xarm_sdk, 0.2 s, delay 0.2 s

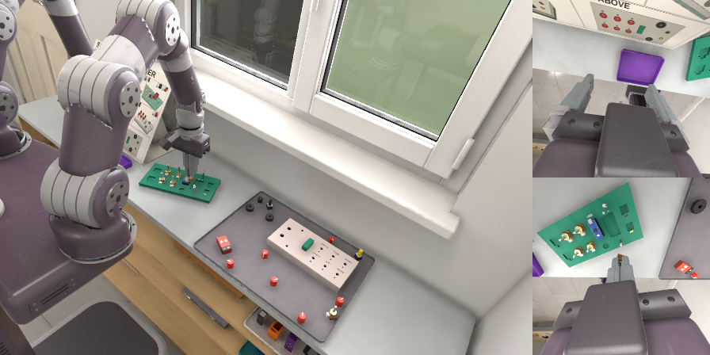R 420 -48 856, 0 -2 -100, 21 -98 2, 5. L 354 300 861, 0 0 -100, 0 -100 0, 94. Base. Camera -137 -637 1507, 67 40 -63, 60 -79 13
right.set_servo_cartesian([420.1, -48.3, 856.1, 179.1, 0.1, 12.3])
right.set_gripper_position(43)
left.set_servo_cartesian([353.6, 299.6, 860.7, -179.8, 0.1, 0.0])
left.set_gripper_position(850)
base.move(0.0, 0.0, 0.0)

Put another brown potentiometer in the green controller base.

right.set_servo_cartesian([395.1, 65.1, 853.5, 179.6, 0.0, 46.4])
right.set_gripper_position(0)
left.set_servo_cartesian([353.6, 299.7, 860.6, -179.8, 0.1, 0.0])
base.move(0.2, 0.2, 0.0)
